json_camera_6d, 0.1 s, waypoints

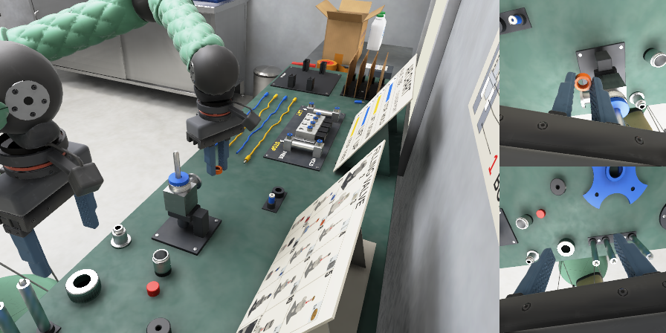R -238 97 464, -3 83 56, -31 52 -79, 79. L -69 0 758, -3 83 56, -73 36 -58, 21. Camera 1378, 3 -83 -56
{"right": {"position": [-0.238, 0.097, 0.464], "rotation": [0.950, 0.194, -0.245, -0.311, 0.521, -0.795], "gripper": 0.079}, "left": {"position": [-0.069, 0.000, 0.758], "rotation": [0.681, 0.426, -0.595, -0.731, 0.364, -0.577], "gripper": 0.021}}

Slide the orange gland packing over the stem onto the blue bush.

{"right": {"position": [-0.238, 0.097, 0.464], "rotation": [0.950, 0.194, -0.245, -0.311, 0.521, -0.794], "gripper": 0.079}, "left": {"position": [-0.122, -0.056, 0.711], "rotation": [0.685, 0.423, -0.593, -0.728, 0.364, -0.582], "gripper": 0.000}}
